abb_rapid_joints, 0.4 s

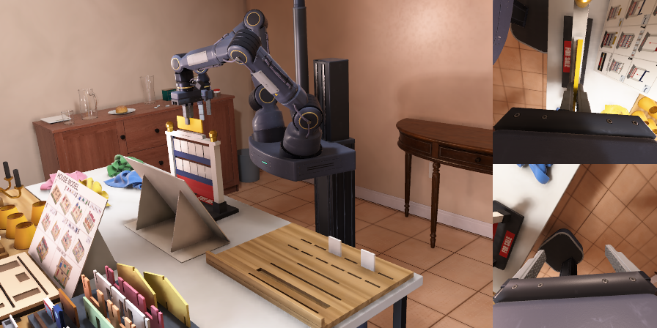R joints 4 -6 -30 120 -24 56 10, 269 -412 297, 0 0 -100, -52 -85 0, 110. L joints -18 44 36 81 142 -80 172, 434 -55 353, 0 0 -100, 93 36 0, 5. Torso joints 588. Base. Camera 865 1778 737, -32 -90 -29, -93 35 -7
T_ROB_R: MoveAbsJ [3.5,-5.6,-29.9,119.6,-23.6,55.9,9.8], vmax, fine, tool0;
T_ROB_R: g_MoveTo 110.0;
T_ROB_L: MoveAbsJ [-17.7,44.4,35.5,81.4,142.3,-80.0,172.5], vmax, fine, tool0;
T_ROB_L: g_MoveTo 5.0;
Set_torso [587.5];
Set_base [0.0,0.0,0.0];

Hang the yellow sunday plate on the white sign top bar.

T_ROB_L: MoveAbsJ [-17.4,44.6,35.2,82.5,142.0,-78.7,172.7], vmax, fine, tool0;
T_ROB_L: g_MoveTo 0.3;
Set_base [0.2,0.1,0.0];
